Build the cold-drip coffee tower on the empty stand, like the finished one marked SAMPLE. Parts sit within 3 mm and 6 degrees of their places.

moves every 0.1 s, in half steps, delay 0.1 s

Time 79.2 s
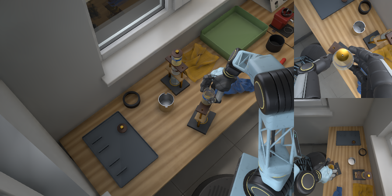C560 R567812431468595497491500600053t500461675i530524678m500537678r470524678e584667348

R499510497
R500510500
R500510500
R500510500
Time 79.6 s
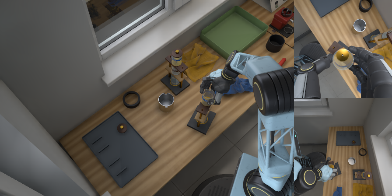C560 R567814430469595498491499600053t500461675i530524678m500537678r470524678e582668349

R501510498
R501506498
hold
hold
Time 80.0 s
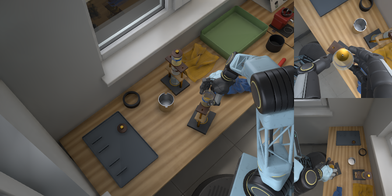C560 R567816430469595498491499600053t500461675i530524678m500537678r470524678e582668350

R500500500t500510499i500498500m500495499r500497500
Rt500500503i500513505m500506503r500511503
Rt500474507i500558502m500521504r500558502
Rt500454503i500588486m500543502r500588486
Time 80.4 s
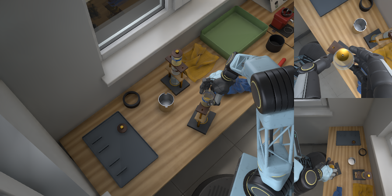C560 R567816430469595498491499600064t500458679i530541683m500544681r470540682e582668350

Rt500451498i500574482m500544498r500575482
Rt500466494i500542482m500531496
Rt500484495i500516490m500515496r500517489
Rt500492497i500513490r500512491
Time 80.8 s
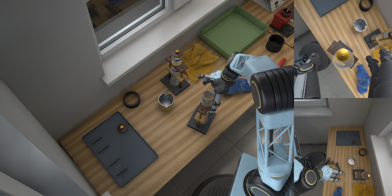C560 R567816430469595498491499600152t500411677i530616664m500589679r470616664e582668350

Rt500494498i500510492r500510492
R500490500t500499499m500498500
R500470500t500505500m500494500
R498448499t500510500m500491500
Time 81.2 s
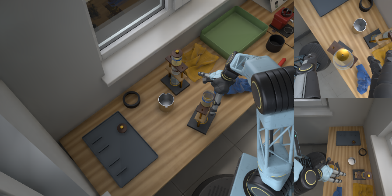C560 R567813430469595498491499600152t500410677i530624658m500587679r470624657e583667348

R497436498t500511499m500490499
R485442498t500510499m500490499
R462464498t500508499m500490499
R444490496498498499500t500507500m500490500
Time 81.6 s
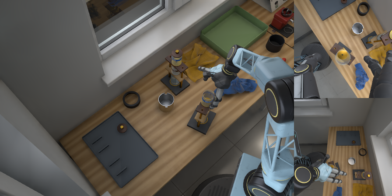C560 R563802430469595498491499600128t500422676i530624657m500573678r470624657e589664340

R438516495t500506500m500489500
R436530494t500507500m500489501
R438534495t500507499m500488500
R438534495t500508499m500488500
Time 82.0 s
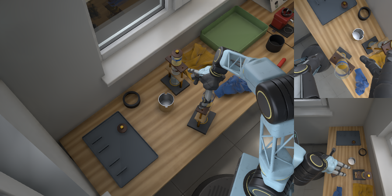C560 R549807429470595497491500600107t500430676i530624657m500560678r470624657e582666343

R440534494t500508500m500488500
R440534494t500509500m500489498
R440534494t500509500m500489493e455518512
R438534495t500509500m500489488
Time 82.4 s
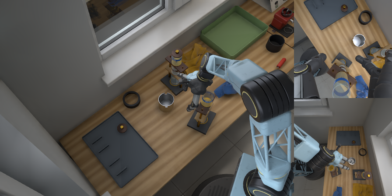C560 R535815428470595497490500600080t500440676i530624657m500543674r470624657e573669346

R438534495t500510500m500489485
R439534493500498500500t500510500m500490489
R439534493t500510497m500490494
R439534493t500510492m500490498
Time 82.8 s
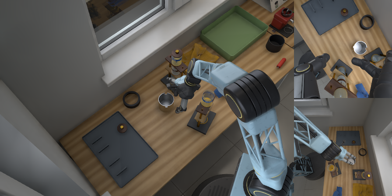C560 R523822426471596497490500599059t500450675i530624657m500532661r470624657e563674349

R440534494501500503500t500511487m500494499
R440532494t500510485m500496500
R438534495t500510489m500498500
R438534495t500509494
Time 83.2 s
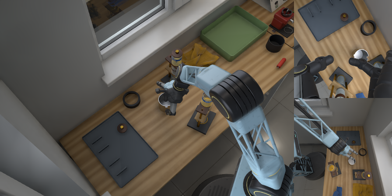C560 R508830425470595497489500599037t500465659i530624657m500525660r470624657e555679352

R439534493500498500500t500507498
R439532496t500506500e454528507
R438534495t500494503m500498499e455530505
R438534495t500503501m500500499e458530507
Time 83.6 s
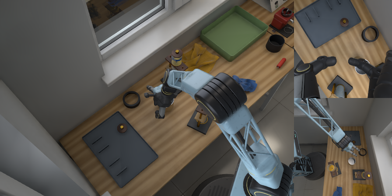C560 R495838424470595496489501599032t500468659i530624657m500524660r470624657e545685354

R440534494t500503500m500500499e461530507
R440532494m500501501e461530507
R436534494m500500501e461532507
R439534493e461532507
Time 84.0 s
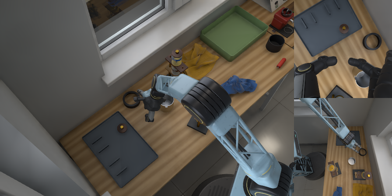C560 R483844423470595496489501599029t500472658i530624657m500525660r470624657e536692355

R440534494e462534505
R439532496e463536503
R438534495e461538502
R437534492499498502500e461538502
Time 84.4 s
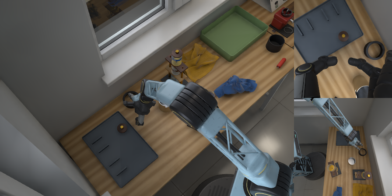C560 R468853422470595496488501599028t500473658i530624657m500524660r470624657e527700355

R439532493
R439534496
R439536496502500501500
R443540493
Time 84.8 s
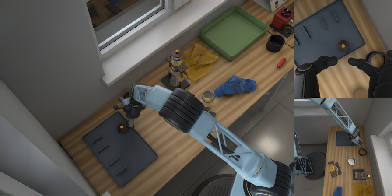C560 R457859421470595495488501599028t500473658i530624657m500524660r470624657e518709356

R452548494
R464552497
R481550500
R493536500
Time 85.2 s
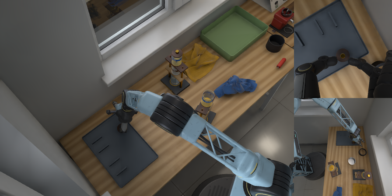C560 R449870420470595496488501599028t500473658i530624657m500524660r470624657e512718358

R498518499
hold
hold
hold
hold
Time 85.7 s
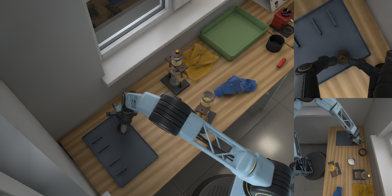C560 R448872420470595496488500599028t500473658i530624657m500524660r470624657e512719359

R502516501500498500500
R503532502e489522510
R502542501
R500540500t500501500m500498500
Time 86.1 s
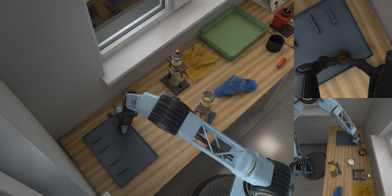C560 R449878420470595495487501599028t500473658i530624657m500524660r470624657e510723361

R500534500t500505500m500495500
R500524500m500495500
R500512500m500495500
Rt500504500m500495500
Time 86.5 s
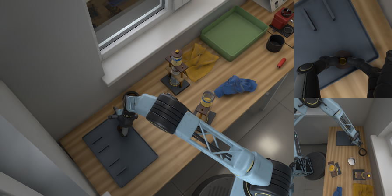C560 R449883420470595495487501599019t500477658i530624657m500519660r470624657e509726363

Rm500495500
Rt500499499m500499499
Rt500500498i500499501m500497497r500499501
Rt500502497i500494505m500494496r500494505
Rt500504497i500493506m500493496r500493506
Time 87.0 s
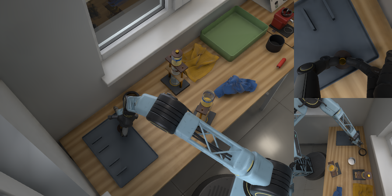C560 R449883420470595496487501599017t500477658i530624658m500517660r470624658e509726363

Rt500504498i500492506r500492506
Rt500504499i500492506m500493498r500492506
Ri500492506r500492506
Ri500492505r500492505
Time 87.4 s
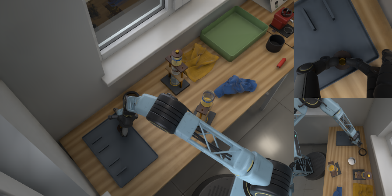C560 R449883420470595496487500599015t500478657i530614665m500516659r470614665e509726363

Rt500505498i500492505m500493497r500492505
R500496500t500503499i500492505m500496498r500492505
R500480500i500493504m500497499r500493504
R500456500i500497501r500497502
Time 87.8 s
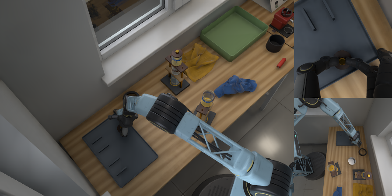C560 R448883420470595496487501599015t500478657i530605672m500516660r470605671e510725363

R504428500i500501499r500501499
R512406500i500504498r500503498
R525398501m500496498r500503498e532434463
R536400503498502499500i500501500m500495497r500501500
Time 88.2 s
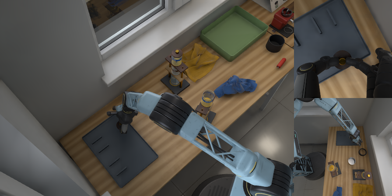C560 R450866420470595496487500599015t500478657i530605671m500517660r470604671e515713357

R551410505t500503499i500496502m500494497r500497502
R566418507t500504499m500493497r500494503
R581430509i500495502m500493497r500494503
R589440507t500505498i500494503m500492496r500494503
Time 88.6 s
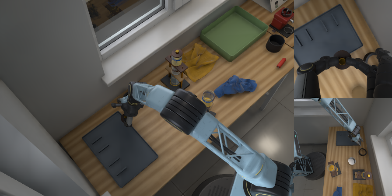C560 R464846422469595496488500599015t500478658i530601673m500516660r470601673e527699353

R594448510499502497500i500494503r500495503e556448489
R597452510r500496502e554452488
R596456507i500497501r500497501e556454492
R599456511e560456494
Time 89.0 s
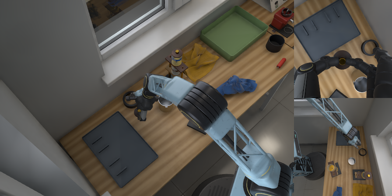C560 R485835423470595496489500599015t500478658i530596676m500516660r470595676e540687351

R599456511e561458492
R598454508498500499500e562460491
R598454508e560462490
R599454511
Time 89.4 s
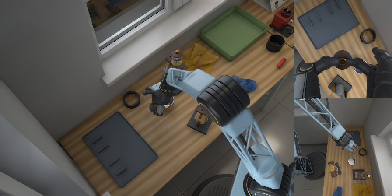C560 R503826425469595496489500599015t500478658i530595676m500516660r470594676e554678349

R597456510498502499500
R597456510
R597456510
R599454511
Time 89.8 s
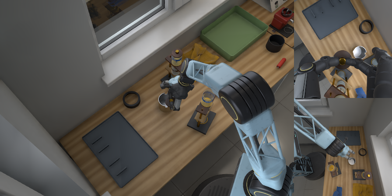C560 R524817427469595496490501600015t500478658i530595676m500516660r470595676e568671347

R597454510
R597454510501502498500
R597456510
R598458508
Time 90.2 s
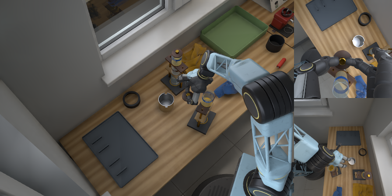C560 R545807429469595497491500600015t500478658i530595676m500516660r470595676e582666342

R594470511
R587488511
R556512508
R526530504e479508520
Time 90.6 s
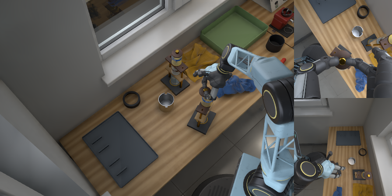C560 R564803431469595497491500600015t500478658i530595676m500516660r470595676e588665342

R506526501499502497500
hold
hold
hold
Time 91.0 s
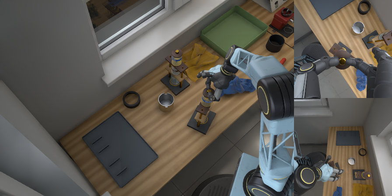C560 R565806431470595497492501600015t500478658i530595676m500516660r470595676e585666344

hold
hold
hold
R500502500
R500508500
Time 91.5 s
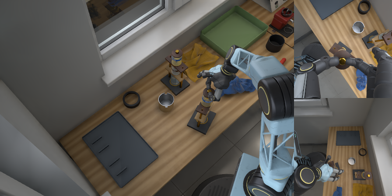C560 R565806431470595497492501600015t500478658i530595676m500516660r470595676e585666344

R500512500
R498512499
R498510499
R500510500
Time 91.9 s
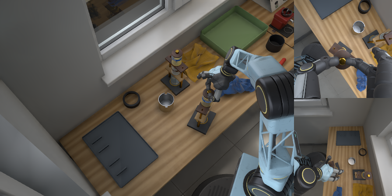C560 R565809431470595497492501600015t500478658i530595676m500516660r470595676e584666345

R499508502
R499504502
R500500500500498500500
hold
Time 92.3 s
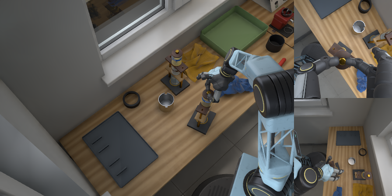C560 R565810431470595497491501600015t500478658i530595676m500516660r470595676e583667346

hold
Rt500503499m500495498
Rt500501500m500499500
Rt500499500m500501500
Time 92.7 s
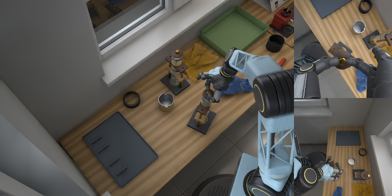C560 R565810431470595497491501600015t500478658i530595676m500517660r470595676e583667346

hold
Rt500499499m500501499
Rt500498499
Rt500496500m500503500
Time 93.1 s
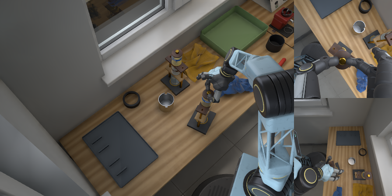C560 R565810431470595497491501600019t500476657i530595676m500518660r470595676e583667346

hold
Rt500499500i500507497m500503500r500507497
Rt500501500i500516492r500516491
R500492500t500500501i500517491m500503500r500517491
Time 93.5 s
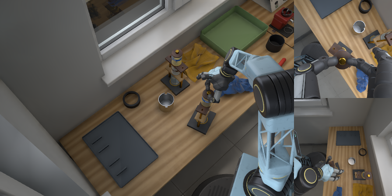C560 R565810431470595497491501600024t500474657i530602673m500521660r470601673e583667346

R500472500t500496501i500516490m500506500r500516490
R504448498t500493500i500514490m500509500r500514490
R516426493t500491501i500512491m500510500r500512491
R535424484m500507500
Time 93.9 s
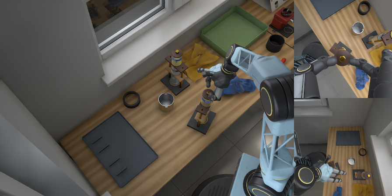C560 R566800430470595497491500600037t500469658i530621661m500529660r470620661e590664340

R561442474t500496500r500504496
R577466465i500503497
R583486464r500501499
R577498465r500503497
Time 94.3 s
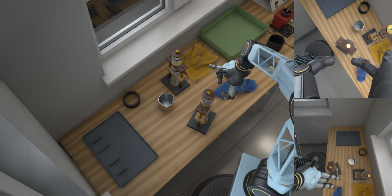C560 R581791424470595497491500600044t500465658i530622659m500533660r470620661e606661329

R558502474i500504496r500503497
R535502484r500505496
R516500493r500503497
hold
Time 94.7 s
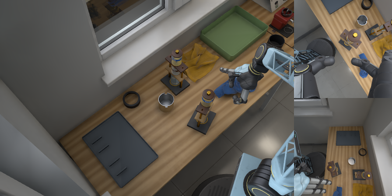C560 R590791420470595497491500600045t500465658i530622659m500533660r470621660e611661326

Rr500505496
Rr500505496
hold
hold
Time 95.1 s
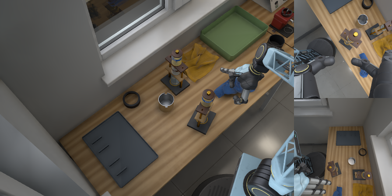C560 R590791420470595497491501600045t500465658i530622659m500533660r470624657e611661326

hold
hold
hold
hold
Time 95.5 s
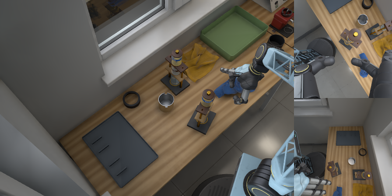C560 R590791420470595497491501600045t500465658i530622659m500533660r470625657e611661326

hold
hold
hold
hold
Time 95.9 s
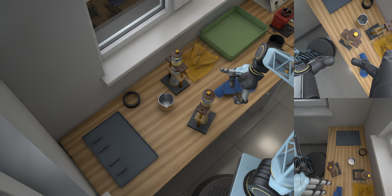C560 R590791420470595497491501600045t500465658i530622659m500533660r470625657e611661326

done
